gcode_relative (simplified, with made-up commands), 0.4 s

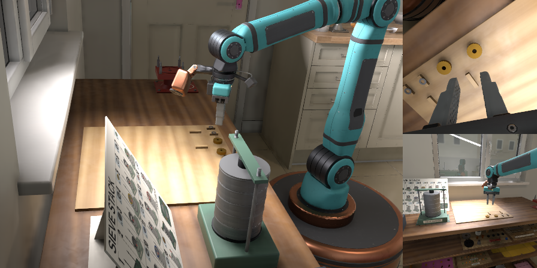R 567 36 122, -1 1 -100, 52 85 0, 28. Camera 1098 1099 647, -37 -82 -44, -93 37 7

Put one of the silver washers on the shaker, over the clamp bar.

G91 G1 X-23.1 Y-70.1 Z-49.0 A-0.1 B-0.1 C13.1 S28.3
